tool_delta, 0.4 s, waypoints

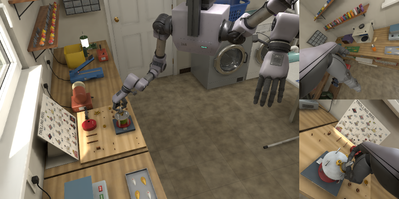R -265 990 1262, -2 100 -1, -93 -3 -36, 3, tips 15 33 108, 22 57 109, 5 44 65, -12 42 57, -28 40 52. L 347 492 682, 0 100 0, 48 0 88, 96, tips 15 12 123, 26 -105 124, 5 -106 125, -16 -106 122, -40 -102 103. Base. Camera 1127, -4 59 81, 100 7 0

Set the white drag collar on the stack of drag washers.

R500500506500500500497t501504499i500496498m500500500r500500500l500500500 B500500500
